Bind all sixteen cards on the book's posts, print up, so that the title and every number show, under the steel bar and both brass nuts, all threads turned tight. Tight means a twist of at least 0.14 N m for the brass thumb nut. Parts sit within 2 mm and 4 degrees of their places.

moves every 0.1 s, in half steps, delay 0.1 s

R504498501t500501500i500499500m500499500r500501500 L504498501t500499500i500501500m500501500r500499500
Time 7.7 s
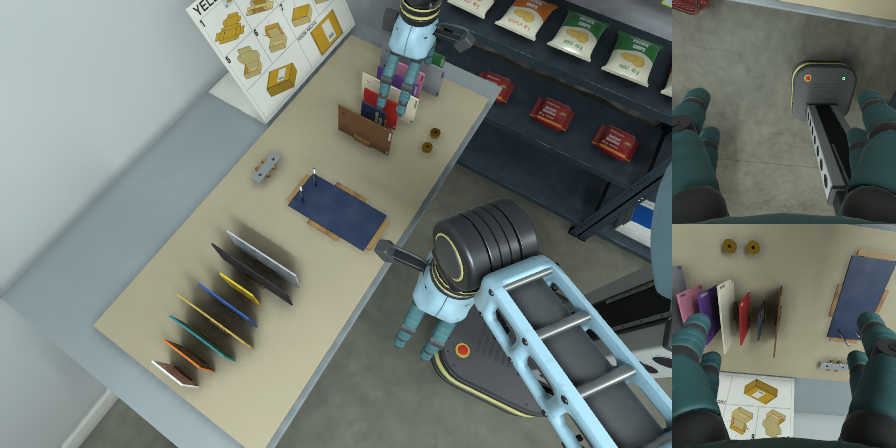C566 R529639384500600500456500410112t519434631i519566631m481566631r481434631e603583404 L529637282500600500544500590112t519566631i519434631m481434631r481566631e563567215

R504494501t500512500i500488500m500488500r500512500 L504494501t500488500i500512500m500512500r500488500
R504490501 L504490501
R504488501t500511500i500489500m500489500r500511500 L502488501t500489500i500511500m500511500r500489500
Rt500510499i500490499m500490499r500510499 Lt500489500i500511500m500511500r500489500
Rt500511500i500490500m500490500r500510500 Lt500489500i500511500m500511500r500489500
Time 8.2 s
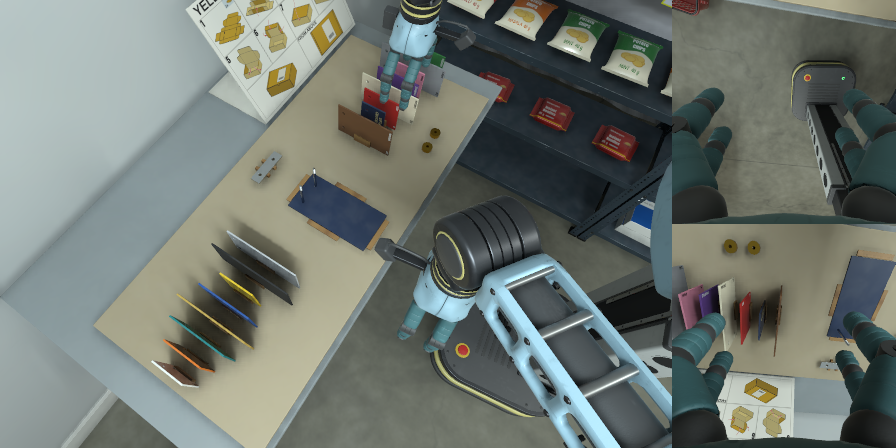C566 R529638384500600500456500410091t519447631i519554632m481554632r481446632e603583404 L529636282500600500544499590091t519554631i519446631m481446631r481554631e563567215

Rt500511500i500489500m500489500r500511500 Lt500489500i500511500m500511500r500489500
Rt500512500i500489500m500489500r500511500 L504498499t500489500i500511500m500511500r500489500
Rt500512500i500489500m500489500r500511500 Lt500489500i500511500m500511500r500489500
Rt500512500i500489500m500489500r500511500 Lt500489500i500511500m500511500r500489500
Rt500512500i500489500m500489500r500511500 Lt500488500i500511500m500511500r500489500
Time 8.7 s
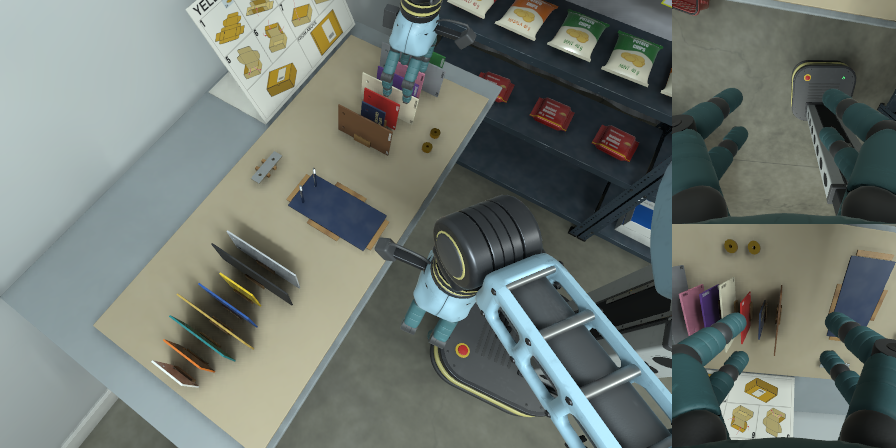C566 R529638384500600500456500410058t519465631i519539631m481539631r481461631e603583404 L529635282500600500544500590059t519536631i519461632m481461632r481539632e563567214

Rt500512500i500488500m500488500r500512500 L504498501t500488500i500512500m500512500r500488500
R506498500t500512500i500488500m500488500r500512500 L506498502t500487500i500512500m500512500r500488500
Rt500512500i500487500m500487500r500513500 Lt500487500i500513500m500513500r500487500
Rt500506500i500487500m500487500r500513500 Lt500494499i500513499m500513499r500487499
Rt500505500i500494500m500494500r500506500 Lt500495499i500506499m500506499r500494499
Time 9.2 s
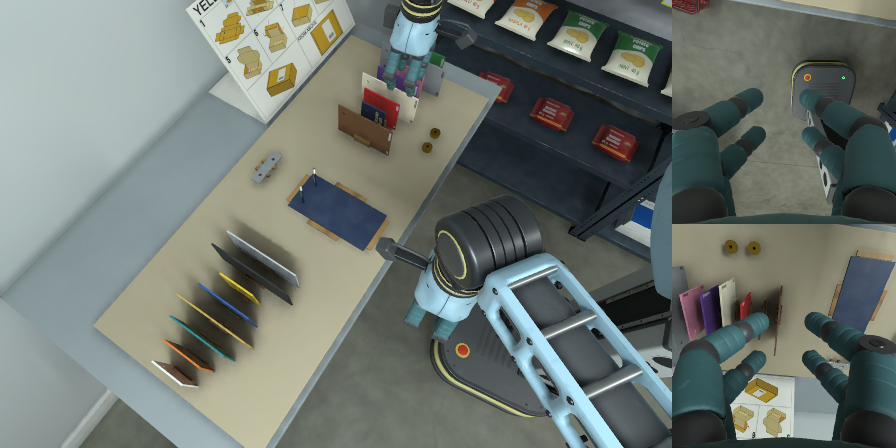C566 R529638384500600500456500410021t519483631i519520632m481520632r481480632e603583404 L530635282500600500544500590021t519517631i519480632m481480632r481520632e563567214

R504498501t500501499i500497499m500497499r500503499 Lt500498500i500506500m500506500r500494500
Rt500507498i500492497m500492497r500508497 Lt500493498i500508497m500508497r500492497
Rt500501499i500497499m500497499r500503499 Lt500499500i500501500m500501500r500499500
Rt500505498i500491497m500491497r500509497 Lt500493497i500511496m500511496r500489496 B500501500
Rt500508497i500487495m500487495r500513495 Lt500502501i500499501m500499501r500501501 B500508497
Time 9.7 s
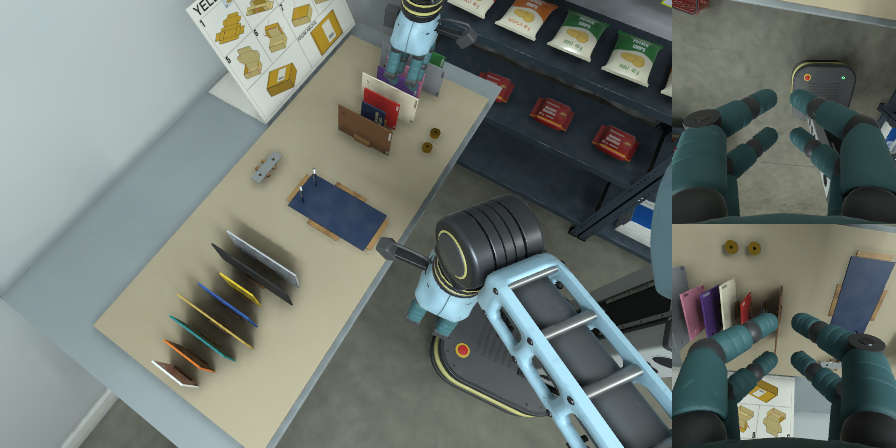C566 R529638384500600500456500410010t519487630i519513630m481513630r481487630e603583404 L530635282500600500544500590010t519513630i519487630m481487630r481513630e563567214

Rt500498501i500502501m500502501r500498501 B501519493
Lt500504502 B501532488
Li500497501m500497501r500503501 B502543484
B502551481
B503555480
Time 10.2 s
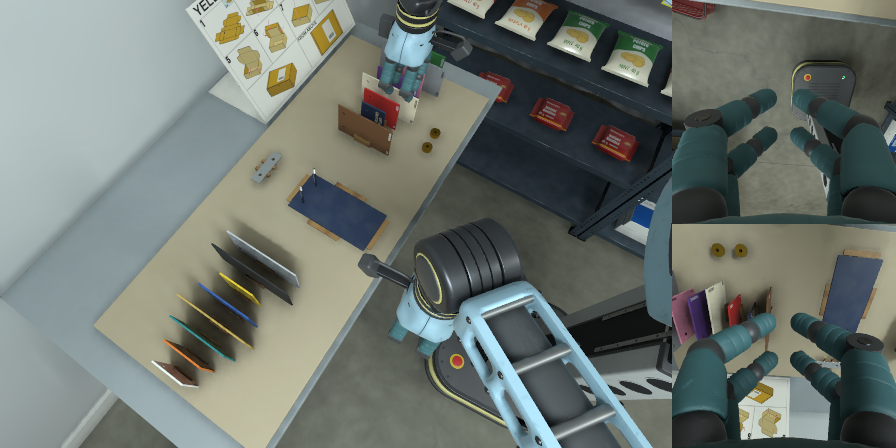C566 R526638376500600500453500412012t519486631i519514630m481514630r481486630e601583395 L522635274500600500547500588012t519514631i519486631m481486631r481514631e555567207

L502498499 B503556479
B503553480
B502546483
B501536487
B501525491
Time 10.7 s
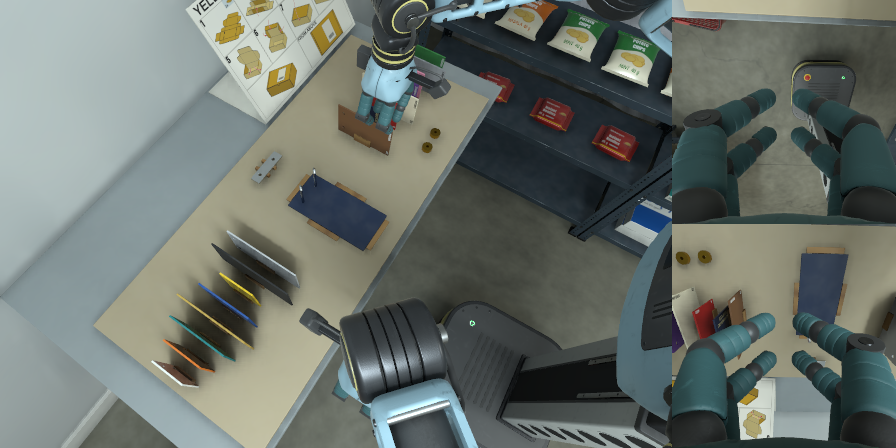C566 R517638360501600500447501415013t519486631i519515631m481515631r481485631e594583375 L507635259501600501553499585012t519514631i519486631m481486631r481514631e535567190

hold
hold
hold
hold
hold
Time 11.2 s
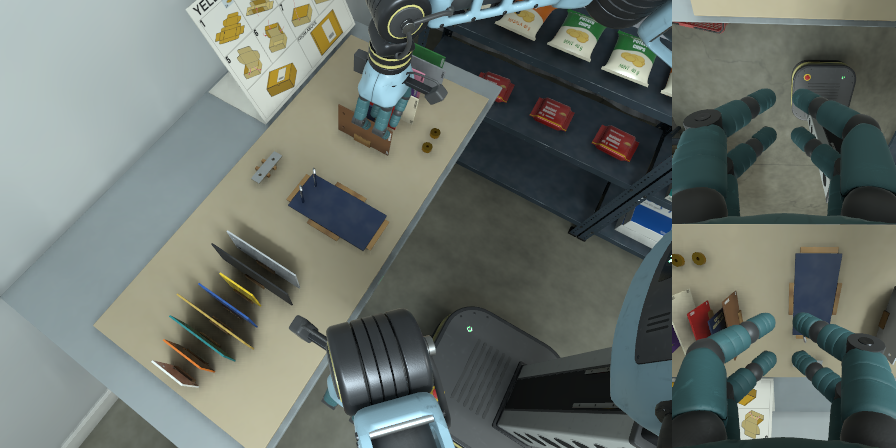C566 R516638359500600500446500416013t519486631i519515631m481515631r481485631e592583370 L505635258500600500554500584012t519514631i519486631m481486631r481514631e530566186

hold
hold
hold
hold
hold
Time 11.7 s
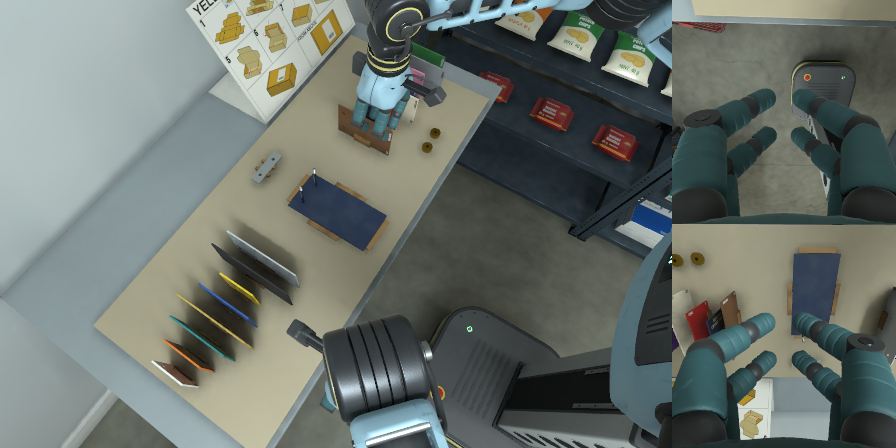C566 R516638358500600500446500416013t519486631i519515631m481515631r481485631e592583370 L505635257500600500554499584012t519514631i519486631m481486631r481514631e530567186

R504508499e497512497 L504508499e499508504
R502524499e497526497 L502524499e499524504
R502542499e497546497 L502542499e499542504
R502554501e497556497 L502554501e497554503
R504554501e497558497 L502554501e497556503
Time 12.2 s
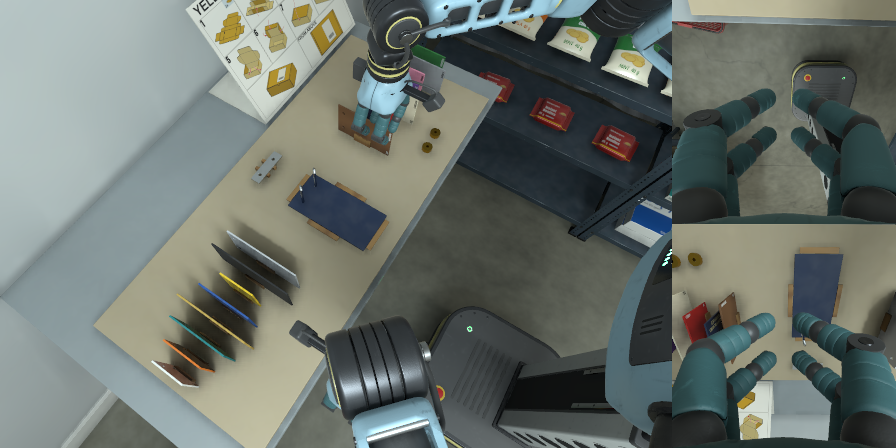C566 R516642358500600500446500416013t519486631i519515631m481515631r481485631e592586370 L505639257500600500554499584012t519514631i519486631m481486631r481514631e530570186

R504542501e499546498 L502542501e499544502
hold
L504508499
hold
hold
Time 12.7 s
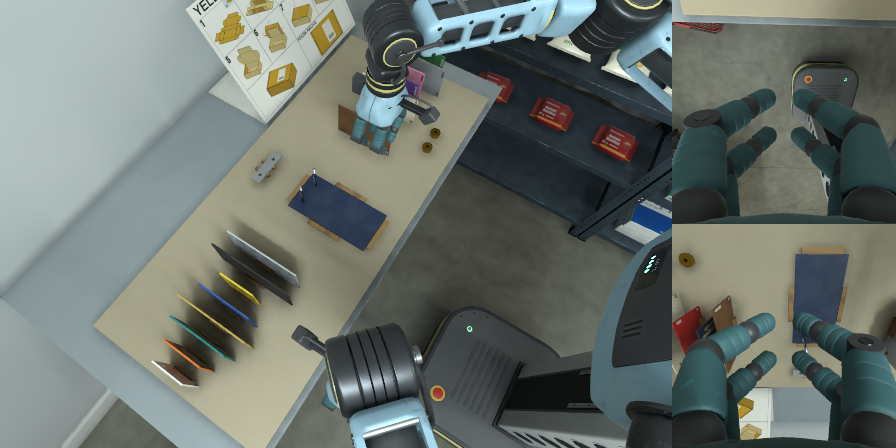C566 R516648358500600500446500416013t519486631i519515631m481515631r481485631e592593370 L505646257500600500554500584012t519514631i519486631m481486631r481514631e530578186

hold
hold
R502500501500498500500
R502504501497494503500
R501508502494486505500
R499514504491476510500
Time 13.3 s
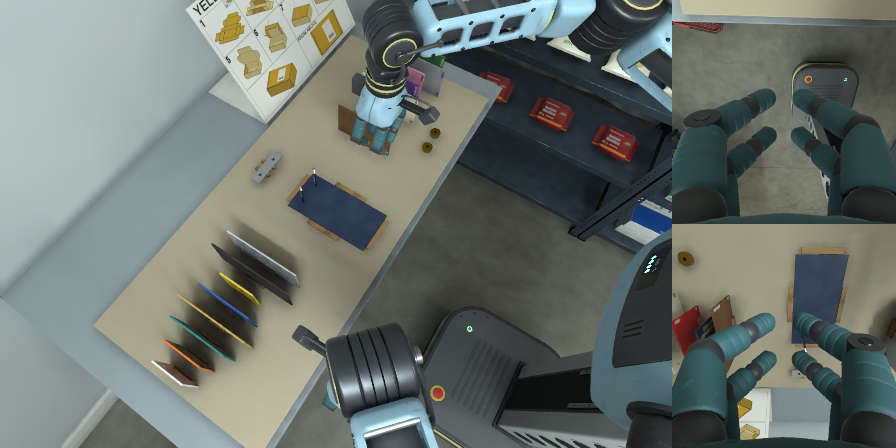C566 R515649358499600499448499415013t519486631i519515631m481515631r481485631e592594370 L505646257500600500554500584012t519514631i519486631m481486631r481514631e530578186

R498520506487464515500
R496526507485454521500
R495530509484444526500e529526534
R495532509483436535500e536532540
R494534513483430541500e543536543
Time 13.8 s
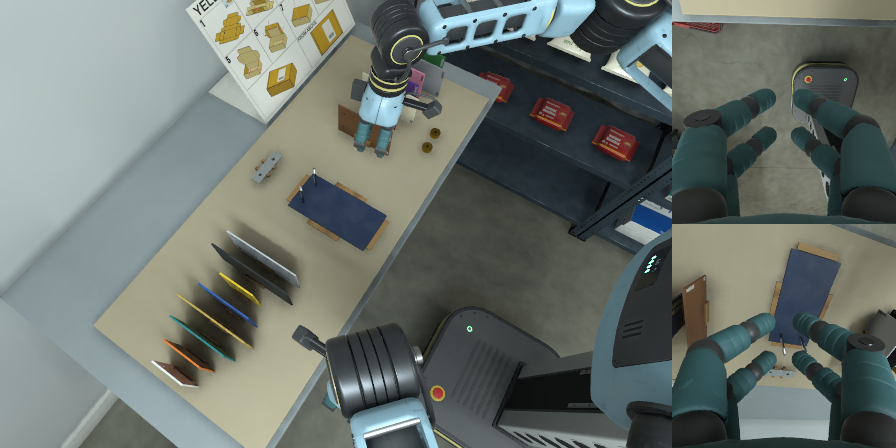C566 R514653359490599489473487405013t519486631i519515631m481515631r481485631e595597375 L505646257500600500554499584012t519514631i519486631m481486631r481514631e530578186

R493532515487424550500e551540545
R496530520493420558500e561540546
R497524524500416569500e571546547
R501520532508416578500e576550546
R507514540518420585500e586552545
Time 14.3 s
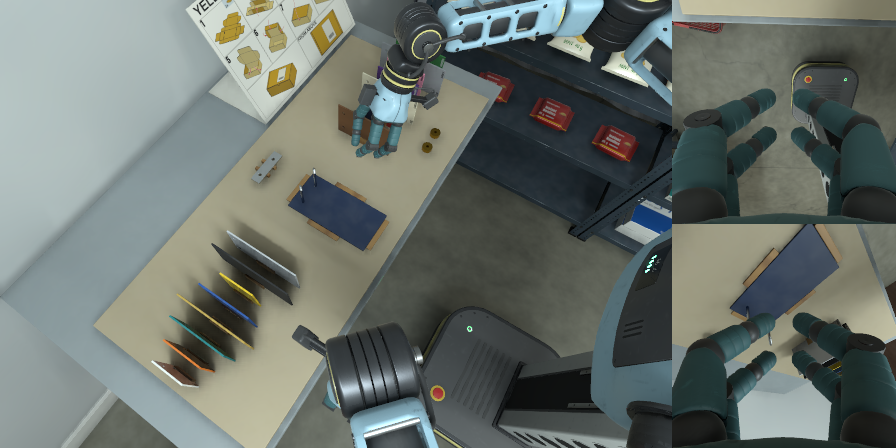C566 R511659362463588469537484409013t519486631i519515631m481515631r481485631e608606385 L505646257500600500554499584012t519514631i519486631m481486631r481514631e530578186

R514510548529426590500e596550540
R527508556540434596500e608552535
R539506564552442597500e619552528
R552504575565452595500e626548520
R566500585579464591500e635538510
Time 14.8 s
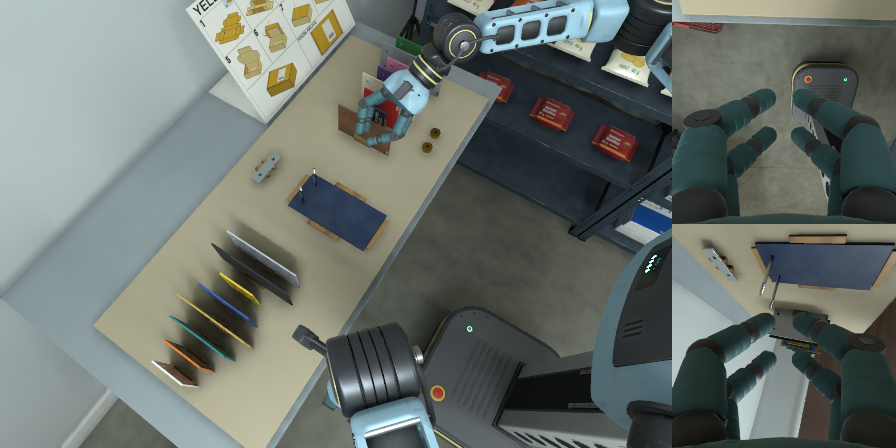C566 R514661372434566464568533434013t519486631i519515631m481515631r481485631e625614391 L505646257500600500554499584012t519514631i519486631m481486631r481514631e530578186

R578496595591476585500e638526501
R591490599600486575500e635516491
R600486602610496563500e633504482
R609478601618504551500e627492474
R615474596624510538500
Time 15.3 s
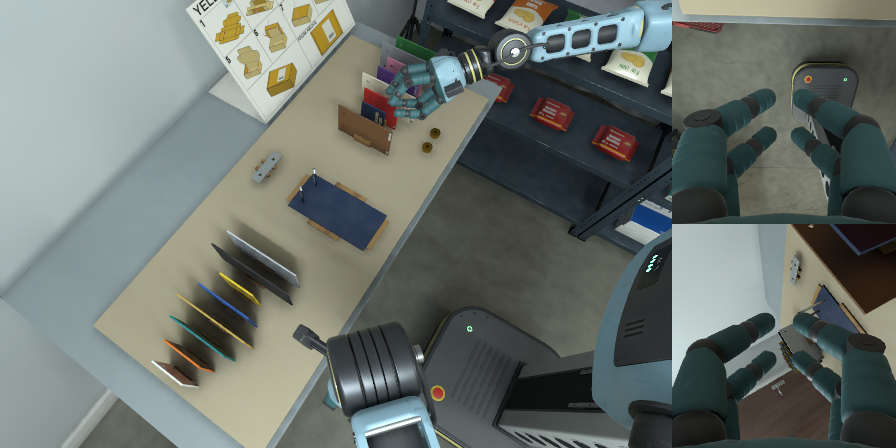C566 R529659391409539486541590485013t519486631i519515631m481515631r481485631e651619392 L505646257500600500554499584012t519514631i519486631m481486631r481514631e530577186

R617468588626514526500
R618464580626516513500
R616464571621522502500
R614464564616524492500e574452458 Le499498502
R607464554607524485500
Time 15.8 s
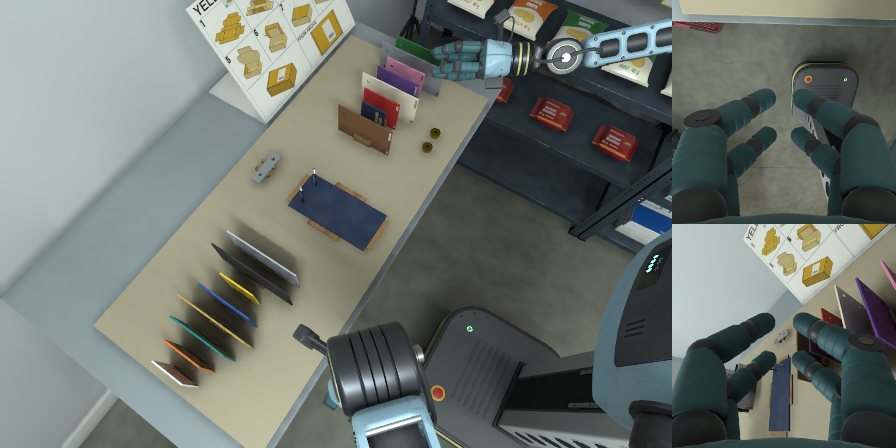C566 R551652409405522521530577556013t519486631i519515631m481515631r481485631e673613385 L505646257500600500554500584012t519514631i519486631m481486631r481514631e530577186

R597462545599522478500
R588462535589522475500
R575464527579520476500
R565468520566518476500
R552474514555514479500
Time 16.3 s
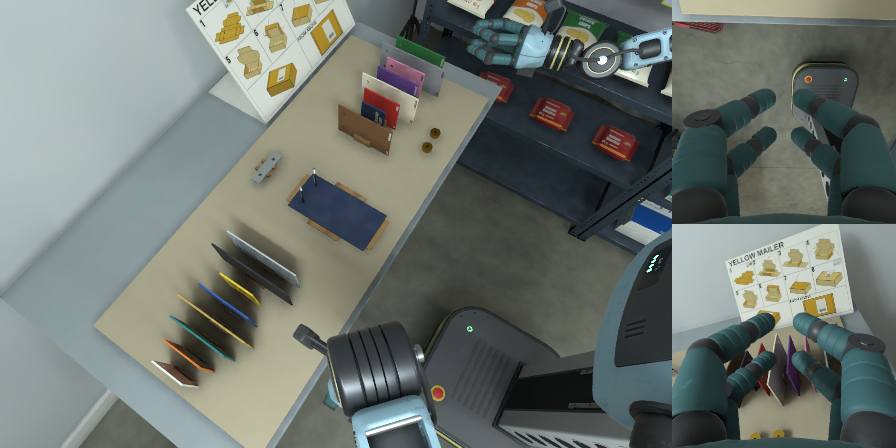C566 R569645418412513546548526584013t519486631i519515631m481515631r481485631e683603377 L505646257500600500554500584012t519514631i519486631m481486631r481514631e530577186

R541480509541512483500
R528486504529508488500
R518490503
R508494500
hold
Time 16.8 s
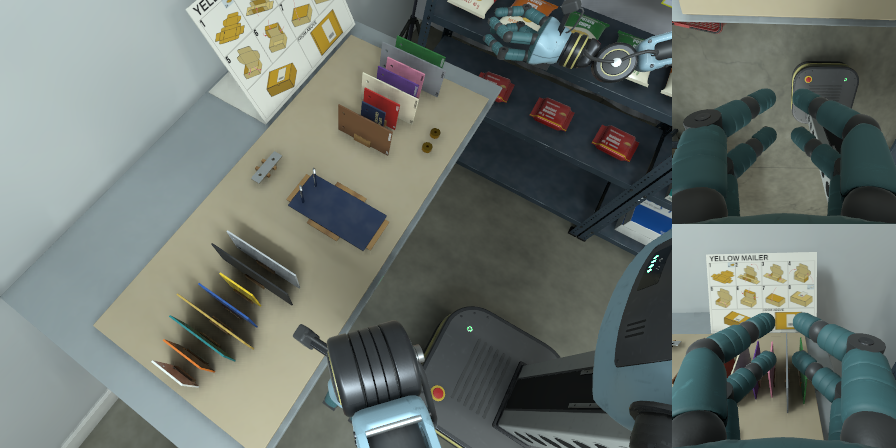C566 R576642420417509554555501584013t519486631i519515631m481515631r481485631e686598374 L505646257500600500554500584012t519514631i519486631m481486631r481514631e530577186

hold
hold
hold
R499498496
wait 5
L500502500504500499500
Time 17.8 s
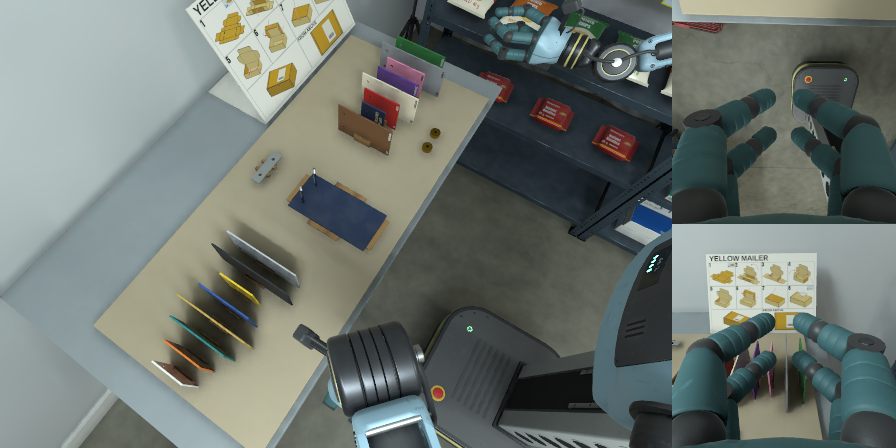C566 R576642419417509554555500584013t519486631i519515631m481515631r481485631e686598374 L505646257500600500554500584012t519514631i519486631m481486631r481514631e530577186

L497506503511502499500e502508492
L493512510520502496500e505514483
L488518517533504495500e510520476
L482524526547506496500e513530464
L476528537561508500500e515540457
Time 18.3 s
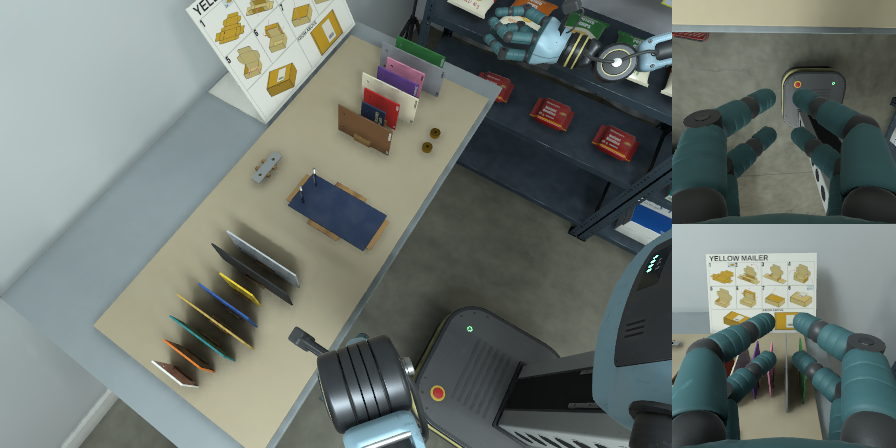C566 R576642419417509554555500584013t519486631i519515631m481515631r481485631e686598374 L504648260502599512555489583012t519514631i519486631m481486631r481514631e531579184

L467526546572506505500e517552451
L460522557582504511500e518564449
L451516564590502519500e517578451
L445512571594496529500e514588454
L438506571595488538500
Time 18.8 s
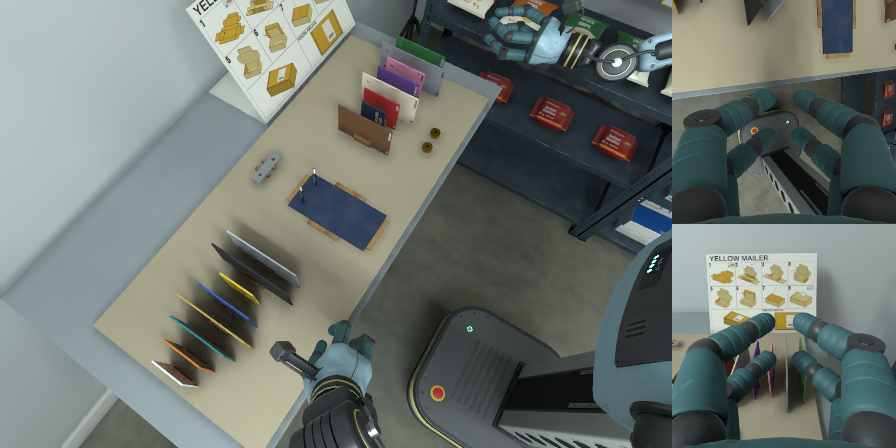C566 R576642419417509554555500584013t519486631i519515631m481515631r481485631e686598374 L496652271499581558560454566012t519514631i519486631m481486631r481514631e534589175

L435504568590480547500
L436506564582472552500
L443514558569462555500
L453524550554454554500e478606516
L468534543539450552500e472596531
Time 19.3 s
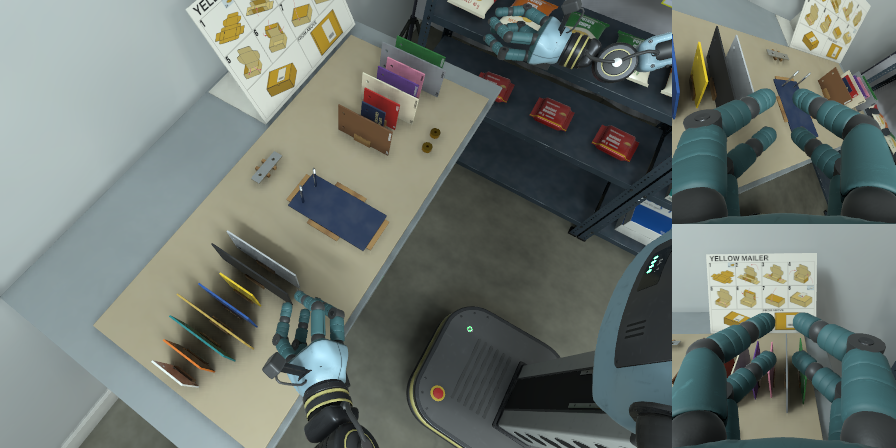C566 R576642419417509554555500584013t519486631i519515631m481515631r481485631e686598374 L483653285470534589569443545012t519514631i519486631m481486631r481514631e534609171

L484544537520448550500e466586542
L501554530504450547500e460574555
L514560523488452545500e456560562
L523560513477456541500e455544564
L527556506470460537500e457534564
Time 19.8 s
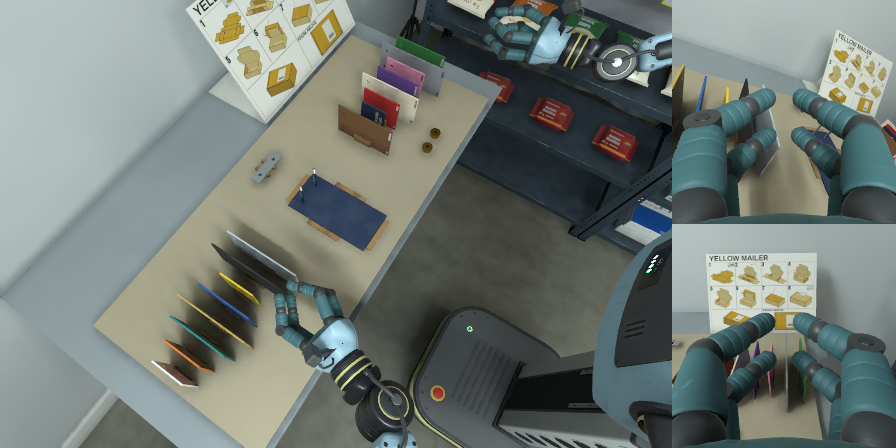C566 R576642419417509554555500584013t519486631i519515631m481515631r481485631e686598374 L480661291436509576568460562012t519514631i519486631m481486631r481514631e528625178

L530550497465466533500e462524562
L528542492463472531500e466516555
L525532487466476527500e471508548
L521524487470482522500e478506539
L516514488478486516500e483502528
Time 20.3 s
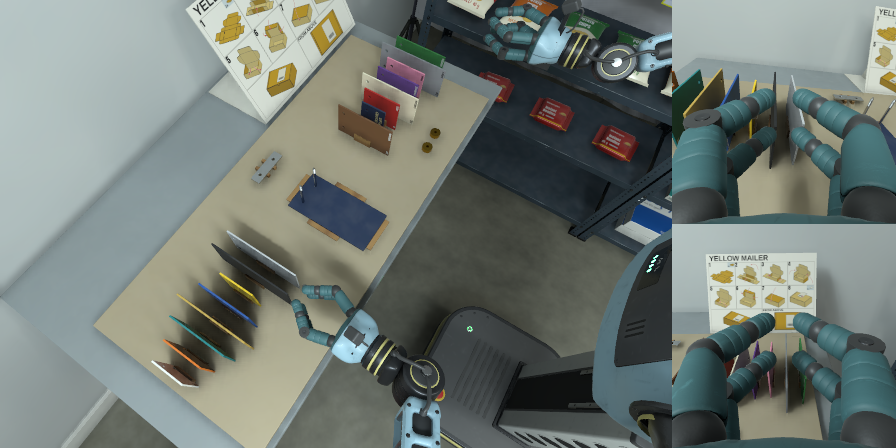C566 R576642419417509554555500584013t519486631i519515631m481515631r481485631e686598374 L484670291420509559559490580012t519514631i519486631m481486631r481514631e521630189

Le488498517
hold
L501502496498498501500
hold
hold
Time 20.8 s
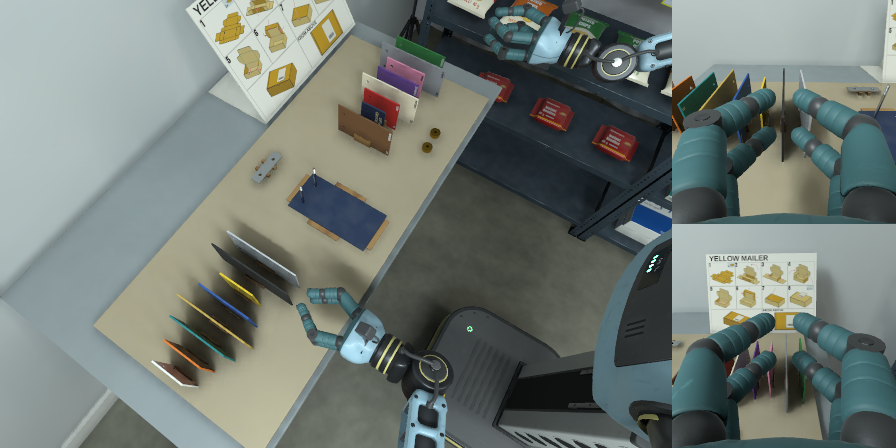C566 R576642419417509554555500584013t519486631i519515631m481515631r481485631e686598374 L486672289417509555555500584012t519514631i519486631m481486631r481514631e518630193

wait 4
L499500496
hold
hold
L501498498
hold
hold
R498524501 L498518501
R492552506 L490538505
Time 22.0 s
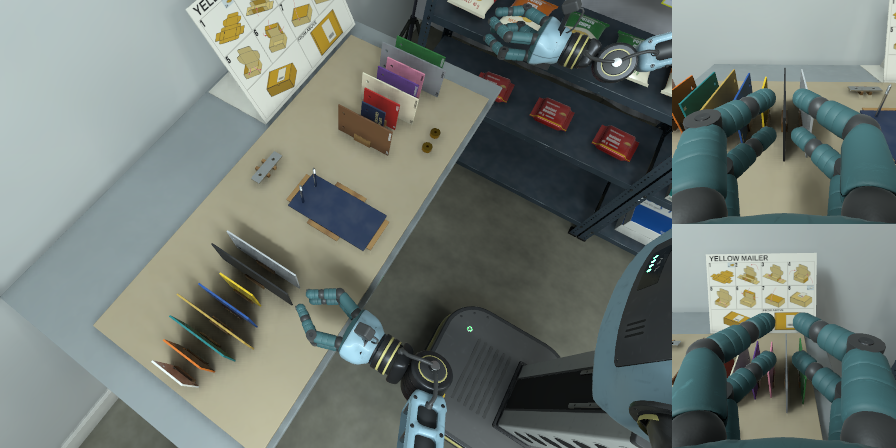C566 R576642419417509554555500584013t519486631i519515631m481515631r481485631e686598374 L485672289417509555555500584012t519514631i519486631m481486631r481514631e518630193

R486586510 L482562511
R483610516 L476572516
R480626517 L469566520
R481634515 L463550524
R481636515502502499500 L461534524
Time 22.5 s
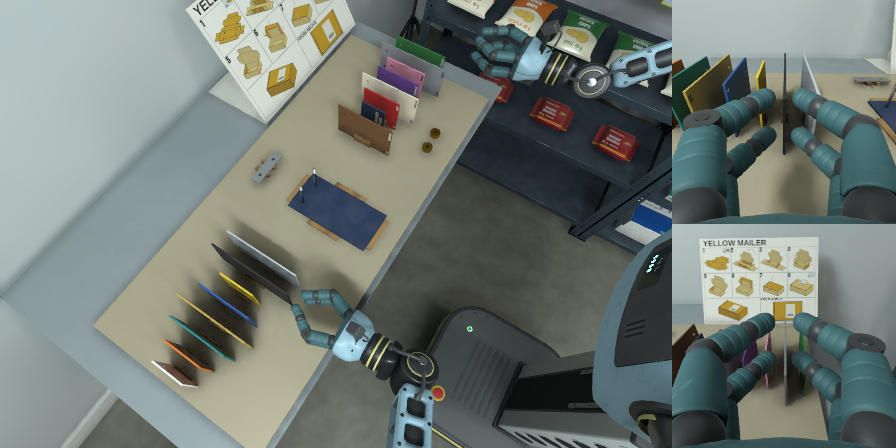C566 R573657422416509554555501584013t519486631i519515631m481515631r481485631e680607381 L482682292417508555555500584012t519514631i519486631m481486631r481514631e518635199

R481634515 L463520524
R473616519 L474512517
R463592524 L485504508
R456560528
R456536528
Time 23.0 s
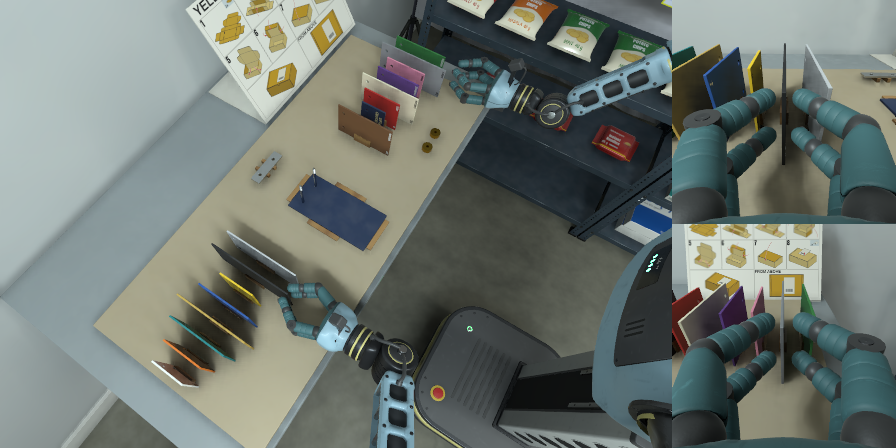C566 R568682426417508555555499584013t519486631i519515631m481515631r481485631e667623386 L475687296417509555555500584012t519514631i519486631m481486631r481514631e516638204

R468516522
hold
R494500505
hold
hold
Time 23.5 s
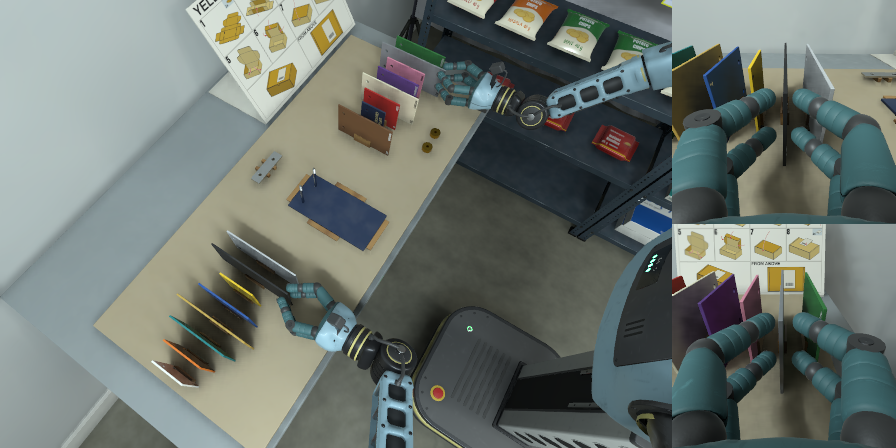C566 R562687430417508555555499583013t519486631i519515631m481515631r481485631e662629387 L475687296417509555555500584012t519514631i519486631m481486631r481514631e516637204

L500500500t500495500i500504500m500504500r500496500
hold
Lt500495500i500504500m500504500r500496500
Lt500495500i500504500m500504500r500495500
L501500498t500495500i500504500m500504500
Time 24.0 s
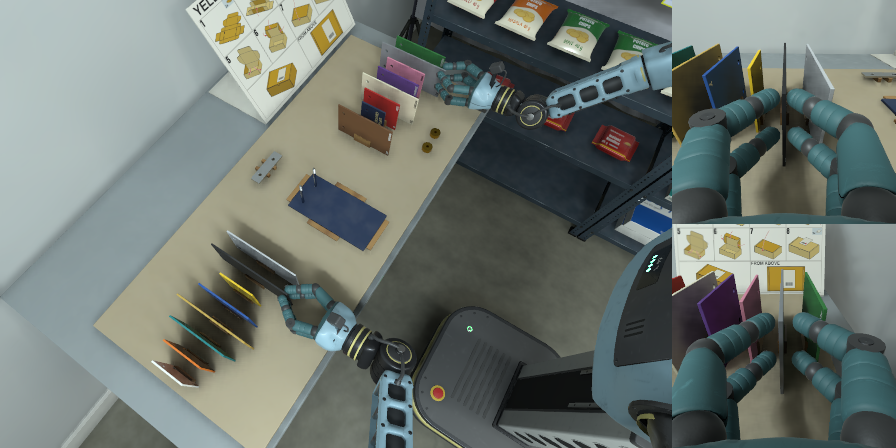C566 R562687430417509555555499583013t519486631i519515631m481515631r481485631e662629387 L475687296417509555555500584004t519509631i519489631m481489631r481511631e516638204

Lt500495500i500504500m500504500r500496500
L501494498t500500499i500499500m500499500r500495500
L501484498t500490495i500515493m500514493r500486493
L501462498t500480488i500530481m500529482r500472482
L501438498t500473482i500539470m500539470r500465471
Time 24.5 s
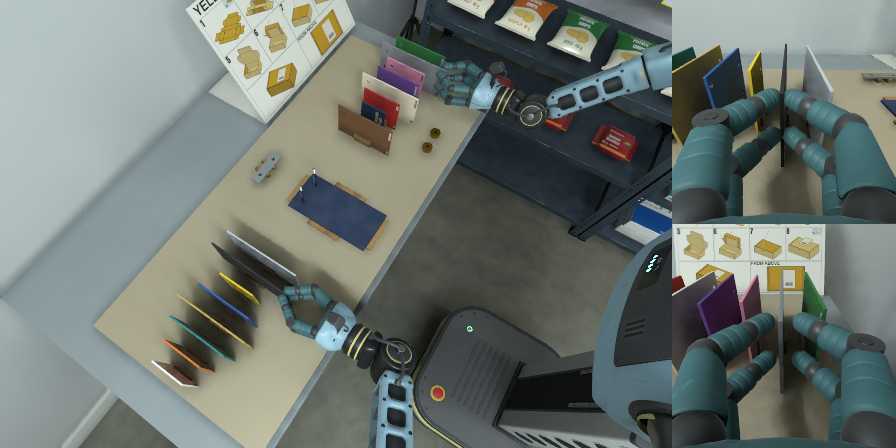C566 R562687430417509555555499583013t519486631i519515631m481515631r481485631e662629387 L475685296417509555555500584000t519505631i519491631m481492631r481506630e516637203

L502408499m500537471r500466473
L502386499t500475483i500537471
L507372504507500496500t500476484
L517376512516500490500e496454478
L534412527534500477500
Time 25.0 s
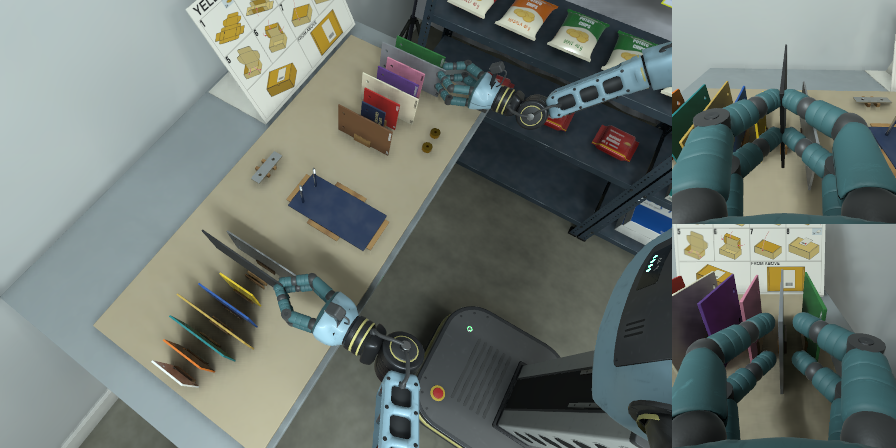C566 R562687430417508555555499583013t519486631i519515631m481515631r481485631e662629387 L475667296417509555555498584000t519505630i519492631m481492630r481505630e516630198

L548456540548498467500
L558492549559496457500
L563508553565496453500
L567514554567496452500
L567516554567496452500
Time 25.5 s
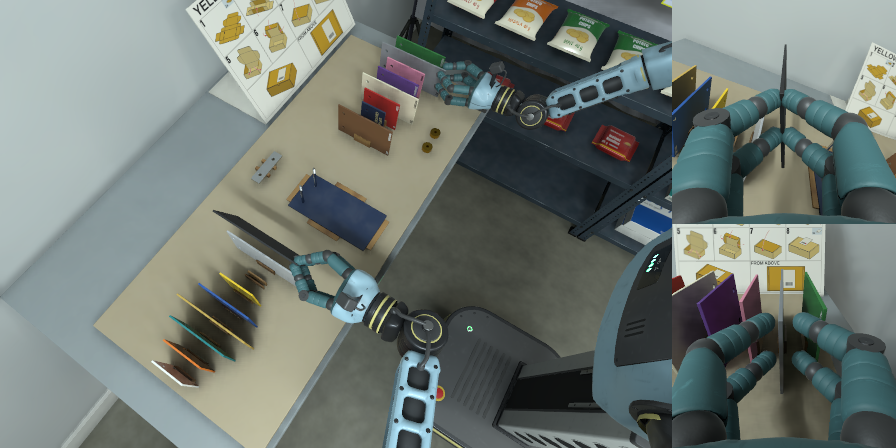C566 R562687430417509555555499583013t519486631i519515631m481515631r481485631e662629387 L485660305418511557548458577000t519505630i519492631m481492630r481505630e515631201

L567516554567496452500
L567518554567496452500e508554555
L567518554567496452500
L567518554567496452500
L566516552568496450500
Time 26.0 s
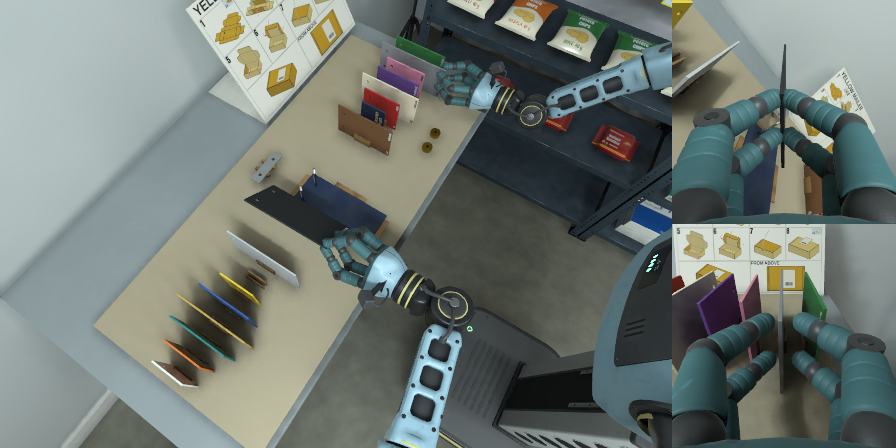C566 R562687430417509555555499583013t519486631i519515631m481515631r481485631e662629387 L497664316420511559524416549000t519505630i519492631m481492630r481505630e516641212

L568518552565496451500
L565530555560498456500
L562542557551498463500
L551554551535498475500
L541556542
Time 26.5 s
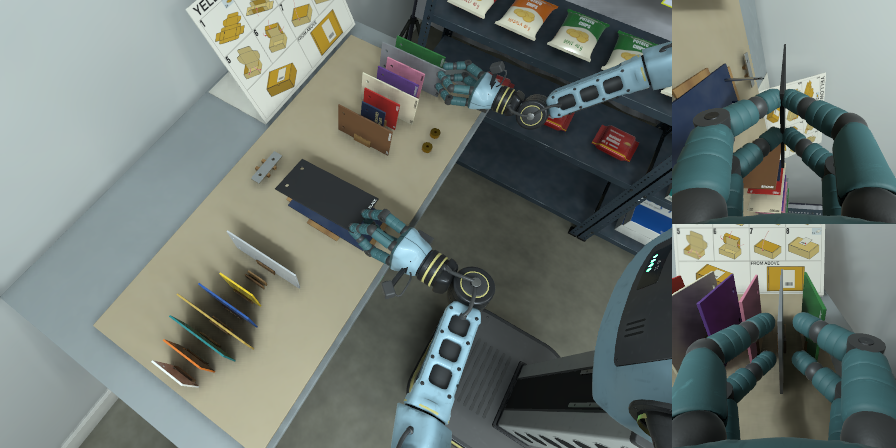C566 R562687430417509555555499583013t519486631i519515631m481515631r481485631e662629387 L510670328422510562496401511000t519505630i519492630m481492630r481505630e522653222

L525542527
hold
L505508504500502500500
hold
hold
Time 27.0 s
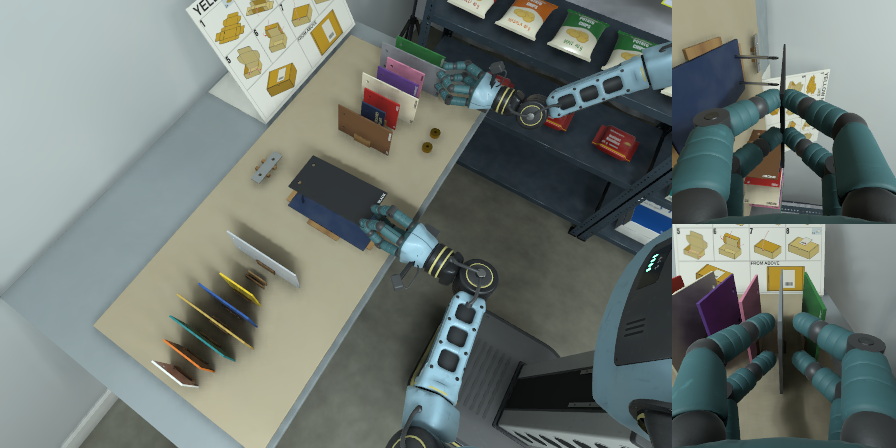C566 R562687430417509555555499583013t519486631i519515631m481515631r481485631e662629387 L514676332422510562492401506000t519505630i519492630m481492630r481505630e527659229

hold
hold
Lt500477485m500537471
L499498496
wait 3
L502504499501498498500
L502510499499498496500
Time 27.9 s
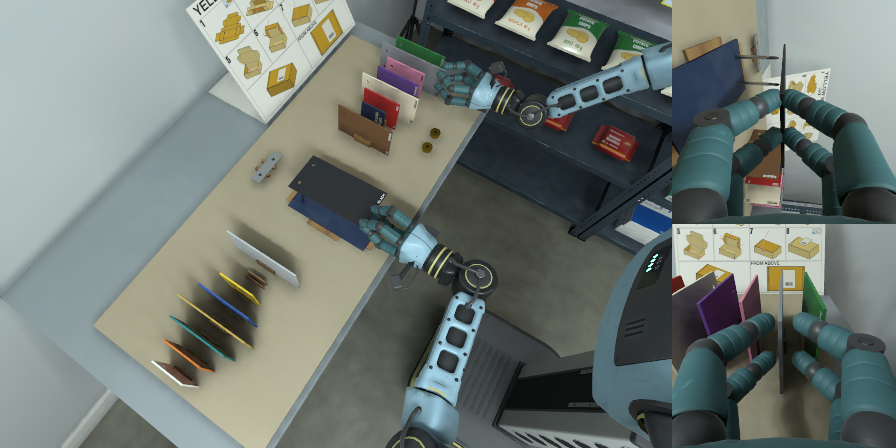C566 R562687430417509555555499583013t519486631i519515631m481515631r481485631e662629387 L514676332422510562492401506000t519505630i519492630m481492630r481505630e527659228

L502516499497498495500
L502522499495498494500
L501528498494500492500
L501536498495500490500e501500504
L499542498495500490500
